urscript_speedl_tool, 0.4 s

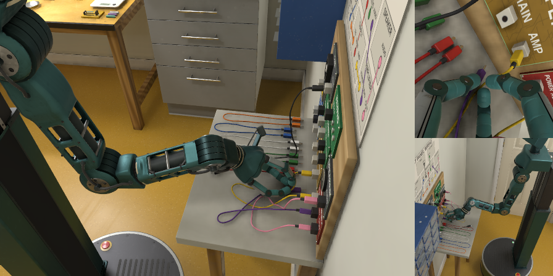R 157 717 563, 83 53 -18, 8 -43 -90, 10, tips 0 -14 153, 10 6 151, -12 7 152. Camera 746, -4 69 72, 100 6 0

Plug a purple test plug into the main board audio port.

speedl(in_tool([-0.010, -0.007, 0.029, 0.00, 0.00, 0.00]), a=5)
rq_move(234)
set_thumb([0.000, 0.009, 0.000])
set_index([-0.004, -0.002, 0.003])
set_middle([0.010, -0.005, 0.000])
